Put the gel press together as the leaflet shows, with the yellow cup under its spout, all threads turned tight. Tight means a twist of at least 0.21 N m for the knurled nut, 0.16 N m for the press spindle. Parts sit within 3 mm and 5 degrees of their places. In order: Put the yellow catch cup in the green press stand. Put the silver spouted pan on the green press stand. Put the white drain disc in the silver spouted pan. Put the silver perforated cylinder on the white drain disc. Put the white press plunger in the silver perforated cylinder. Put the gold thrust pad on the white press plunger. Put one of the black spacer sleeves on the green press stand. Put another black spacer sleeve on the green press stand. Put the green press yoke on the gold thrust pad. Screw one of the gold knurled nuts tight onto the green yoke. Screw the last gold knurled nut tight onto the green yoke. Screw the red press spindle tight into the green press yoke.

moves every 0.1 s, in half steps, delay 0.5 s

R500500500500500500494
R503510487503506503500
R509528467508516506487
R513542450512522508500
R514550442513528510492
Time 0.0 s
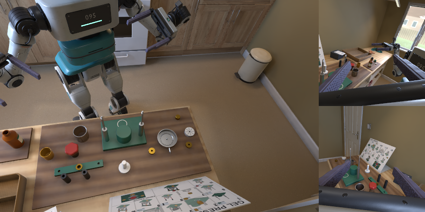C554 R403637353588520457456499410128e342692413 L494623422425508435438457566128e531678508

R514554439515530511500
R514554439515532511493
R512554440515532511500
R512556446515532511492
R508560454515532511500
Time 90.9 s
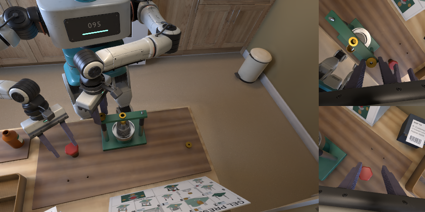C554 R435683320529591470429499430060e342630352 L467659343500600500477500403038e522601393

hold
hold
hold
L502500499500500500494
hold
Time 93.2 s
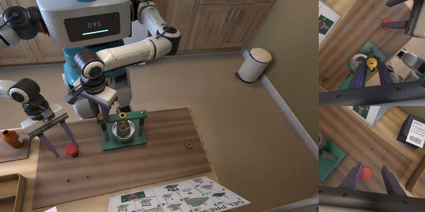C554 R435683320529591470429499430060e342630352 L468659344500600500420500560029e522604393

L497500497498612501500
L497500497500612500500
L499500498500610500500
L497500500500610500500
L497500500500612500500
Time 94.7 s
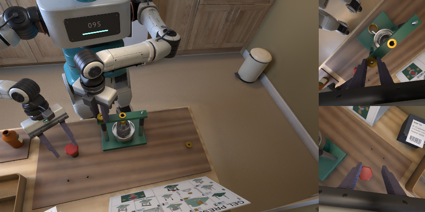C554 R435683320529591470429499430060e342630352 L467660343500600500586500449029e522606393

L500500500500394500500e500506500
L500500500500392500500
L500500500501392502500
L500498500500390500500
L500500500500390500500
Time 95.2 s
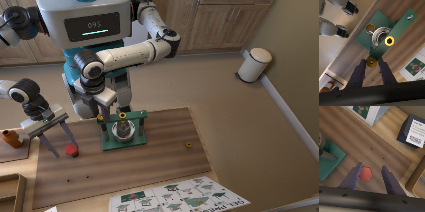C554 R435683320529591470429499430060e342630352 L467660343500600500594500467038e522606393

L498500501500392500500
L500500500500392500500
L500500500500390500500
L500500500498390501500
L500500500498392501500
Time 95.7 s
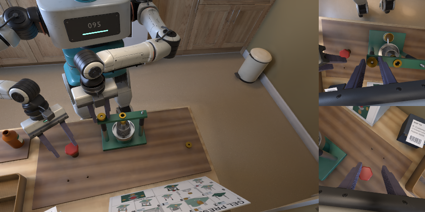C554 R435683320529591470429499430060e342630352 L467659343500600500577500563038e522606393

L500500500500392500500
L500500500500390500500
L500500500500390500500
L500500500500392500500
L500500500500392500500
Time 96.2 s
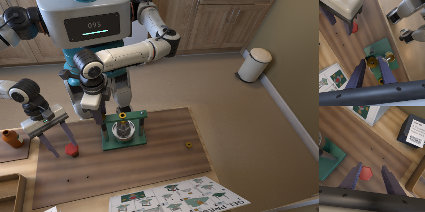C554 R435683320529591470429499430060e342630352 L467659343500600500496500600038e522605393

L500500500500390500500
L500500500500390500500
L500500500500392500500
L500500500498392501500
L500500500498390501500
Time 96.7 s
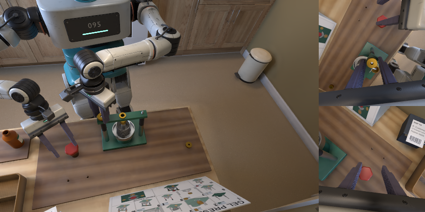C554 R435683320529591470429499430060e342630352 L467659343500600500413500549038e522604393

L500500500500390500500e500502500
L502500499502392499500
L500500500500392500500
L500500500500398500500
L501500502500436500500
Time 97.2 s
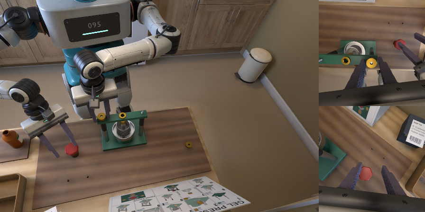C554 R435683320529591470429499430060e342630352 L467660343500600500413500451038e522602393

L500500500500478500500
hold
L500500500500500500487
hold
hold
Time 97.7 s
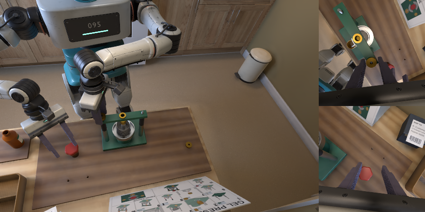C554 R435683320529591470429499430060e342630352 L467659343500600500495500400038e522602393

hold
hold
hold
L500500497500500500495
hold
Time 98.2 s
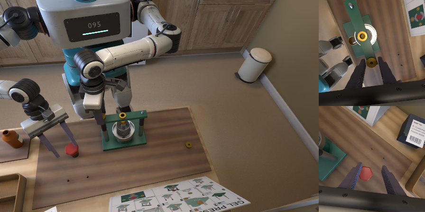C554 R435683320529591470429499430060e342630352 L467659343500600500505500400034e523601394

hold
L500500497500546500500
L500500497500592500500
L500500497500608500500
L500500497500610500500
L500500497500610500500
L500500497500610500500
L500500497500610500500
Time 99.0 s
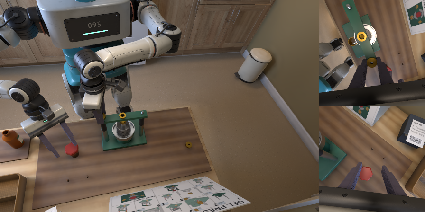C554 R435683320529591470429499430060e342630352 L467659344500600500492500400028e522602393

L500500497500610500500
L500500497500610500500
L500500497500612500500
L499500496500612500500
L497500497498610501500
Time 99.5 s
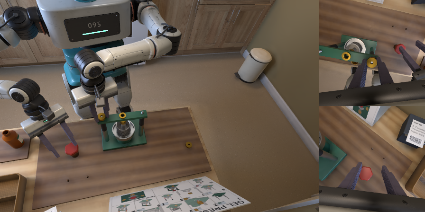C554 R435683320529591470429499430060e342630352 L467660344500600500411500454028e523603393

L497500497498610501500
L497500497498612501500
L497500497498612501500
L497500497500610500500
L499500498500610500500
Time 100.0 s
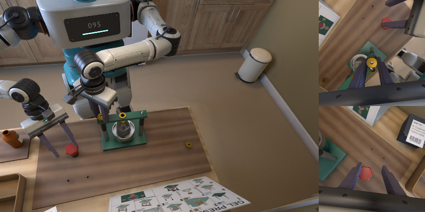C554 R435683320529591470429499430060e342630352 L467660344500600501421500561028e522604393

L499500498498610501500
L499500498500610500500
L499500498500610500500
L499500498500610500500
L499500498500610500500
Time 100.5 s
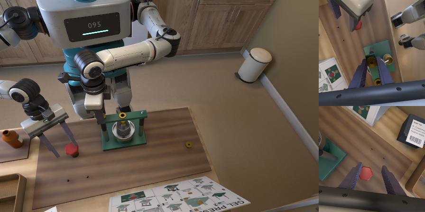C554 R435683320529591470429499430060e342630352 L468660344500600500500500600028e522605393

L499500498500610500500
L499500498500610500500
L499500498500610500500
L499500498500602500510
L499500498500564500500
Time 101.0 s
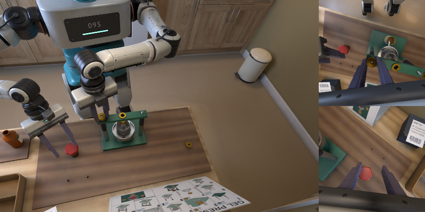C554 R435683320529591470429499430060e342630352 L467660344500600500591500542028e522606393

hold
hold
hold
hold
L501500502500492500500
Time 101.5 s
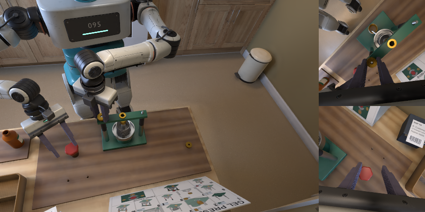C554 R435683320529591470429499430060e342630352 L467660344500600500589500454028e522606393

L500500500500454500500
L500500500500414500500
L500500500500396500500
L500500500500392500500
L500500500500390500500e500504500
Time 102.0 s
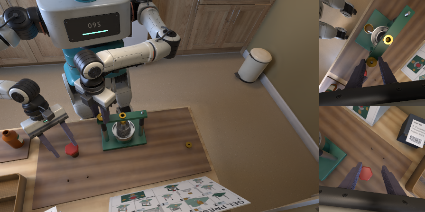C554 R435683320529591470429499430060e342630352 L467660343500600500584500446038e522606393

L500500500501390502500
L500500500501392502500
L500500500500392500500
L500500500499392498500
L500500500500390500500
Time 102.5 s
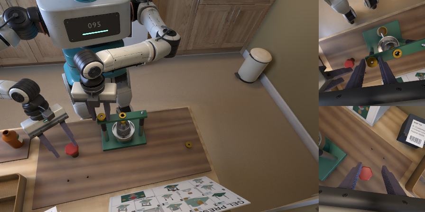C554 R435683320529591470429499430060e342630352 L467660343500600500599500517038e522606393

L500500500500390500500
L500500500500392500500
L500500500498392501500
L500500500498390501500
L500500500500390500500
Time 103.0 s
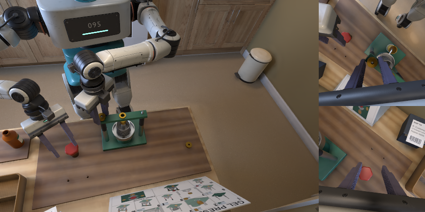C554 R435683320529591470429499430060e342630352 L467660343500600500537500593038e522606393

L500500500500392500500
L500500500500392500500
L500500500500390500500
L500500500500390500500
L500500500500392500500
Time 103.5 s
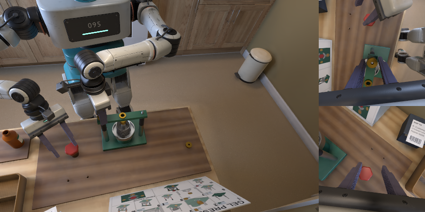C554 R435683320529591470429499430060e342630352 L467660343500600500440500580038e522605393

L500500500500392500500e500502500
L500500500500390500500
L500500500500390500500
L500500500500392500500
L500500500500392500500
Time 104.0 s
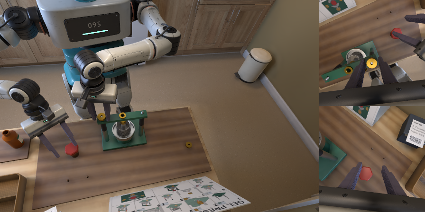C554 R435683320529591470429499430060e342630352 L467660343500600500401500490038e522603393

L500500500500398500500
L500500500500436500500
L500500500500478500500
hold
L500500500500500500486
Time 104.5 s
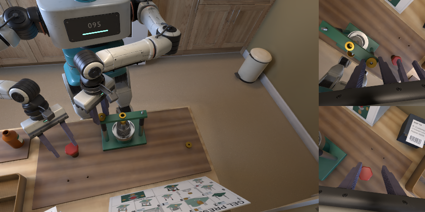C554 R435683320529591470429499430060e342630352 L467660343500600500457500410038e522603393

hold
hold
hold
hold
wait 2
L500500497500500500494
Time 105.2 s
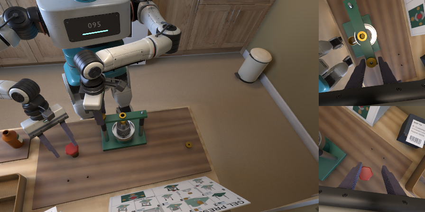C554 R435683320529591470429499430060e342630352 L467660343500600500504500400038e522602393

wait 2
L500500497500546500500
L500500497500590500500
L500500497498608501500
L500500497498610501500
L500500497498610501500
L500500497498610501500
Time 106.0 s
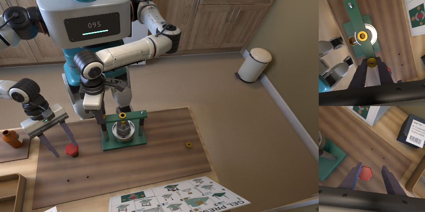C554 R435683320529591470429499430060e342630352 L467660344500600500500500400029e522602393

L500500497498610501500
L499500496498610501500
L499500496498612501500
L499500496498612501500
L499500496498610501500
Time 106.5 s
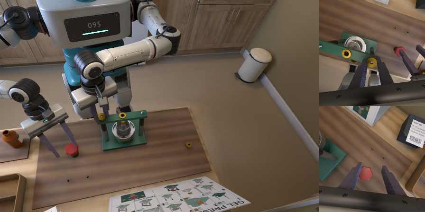C554 R435683320529591470429499430060e342630352 L467660344500600501416500446028e522603393

L499500496498610501500
L497500497498610501500
L497500497498610501500
L497500497498612501500
L497500497500612500500
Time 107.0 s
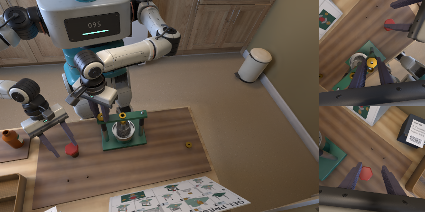C554 R435683320529591470429499430060e342630352 L468660344500600501410500544028e522604393

L497500497500610500500
L496500498501610502500
L496500498501610502500
L497500500501612502500
L497500500500612500500
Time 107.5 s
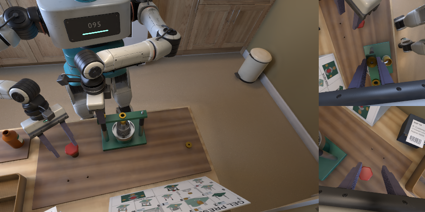C554 R435683320529591470429499430060e342630352 L468660344500600500491500600028e523605393

L497500500500610500500
L497500500500608500500
L497500500500610500500
L498500501500610500500
L500500500500602500510
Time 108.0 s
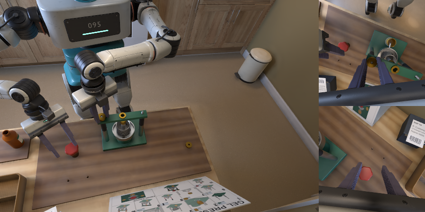C554 R435683320529591470429499430060e342630352 L468660343500600500580500560028e522606393

L500500500500564500500
hold
hold
L500500500500492500500
L500500500500454500500
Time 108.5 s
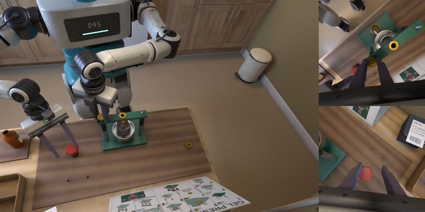C554 R435683320529591470429499430060e342630352 L467660343500600500589500455028e522606393

L500500500500414500500
L500500500500396500500
L500500500500392500500e500504500
L500500500500390500500
L500500500500390500500
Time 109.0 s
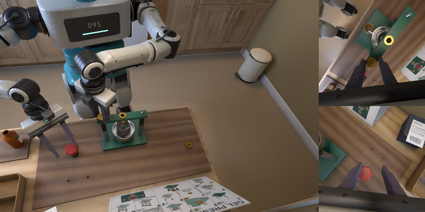C554 R435683320529591470429499430060e342630352 L467660343500600500588500452038e522606393

L500500500500392500500
L500500500500392500500
L500500500500390500500
L500500500498390501500
L500500500498392501500
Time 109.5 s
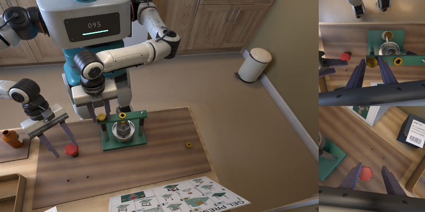C554 R435683320529591470429499430060e342630352 L467660343500600500589500546038e522606393

L500500500501392502500
L500500500501390502500
L500500500500390500500
L500500500500392500500
L500500500500392500500
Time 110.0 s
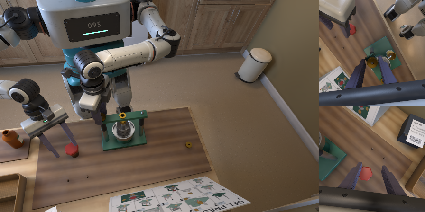C554 R435683320529591470429499430060e342630352 L467660343500600500507500600038e522605393

L500500500500390500500
L500500500500390500500
L500500500500392500500e499502498
L500500500500392500500
L500500500500390500500
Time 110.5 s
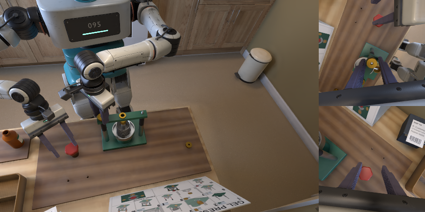C554 R435683320529591470429499430060e342630352 L467660343500600500418500558038e522605393

L500500500500390500500
L500500500500392500500
L500500500500392500500
L500500500500390500500
L500500500500398500500
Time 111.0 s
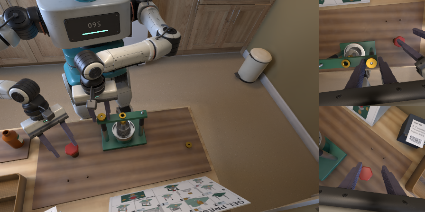C554 R435683320529591470429499430060e342630352 L467660343500600500408500460038e522604393

L500500500500436500500
hold
hold
L500500500500500500475
hold
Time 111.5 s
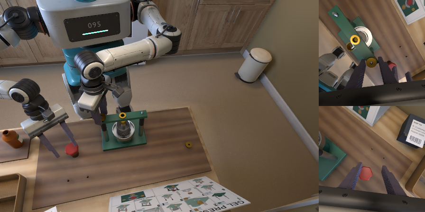C554 R435683320529591470429499430060e342630352 L467660343500600500495500400038e523602393

hold
hold
hold
hold
hold
hold
